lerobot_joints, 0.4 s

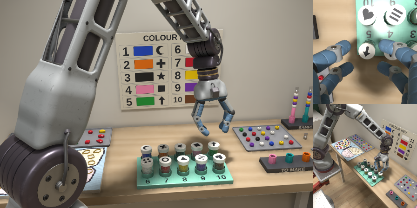R joints 47 25 107 -16 52 -125, 606 -410 121, -20 -10 -97, 3 99 -11, 37, tips 18 -26 146, 18 27 147, -18 26 146, -18 -26 147. Torso joints 345. Camera -156 -170 537, 92 -8 -39, -10 -99 -3
{"j1.pos": 47.4, "j2.pos": 25.3, "j3.pos": 107.4, "j4.pos": -16.0, "j5.pos": 51.9, "j6.pos": -124.8, "grip.pos": 30, "thumb_x.pos": 18.4, "thumb_y.pos": -26.4, "thumb_z.pos": 146.5, "index_x.pos": 18.4, "index_y.pos": 27.0, "index_z.pos": 146.5, "middle_x.pos": -18.4, "middle_y.pos": 26.4, "middle_z.pos": 146.2, "ring_x.pos": -18.4, "ring_y.pos": -25.9, "ring_z.pos": 146.5, "t1.pos": 345.0}

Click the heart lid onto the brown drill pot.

{"j1.pos": 41.4, "j2.pos": 30.0, "j3.pos": 93.2, "j4.pos": -13.6, "j5.pos": 62.1, "j6.pos": -122.3, "grip.pos": 29, "thumb_x.pos": 18.9, "thumb_y.pos": -26.0, "thumb_z.pos": 147.1, "index_x.pos": 18.4, "index_y.pos": 26.9, "index_z.pos": 146.6, "middle_x.pos": -18.4, "middle_y.pos": 26.5, "middle_z.pos": 146.3, "ring_x.pos": -18.4, "ring_y.pos": -25.8, "ring_z.pos": 146.5, "t1.pos": 345.0}
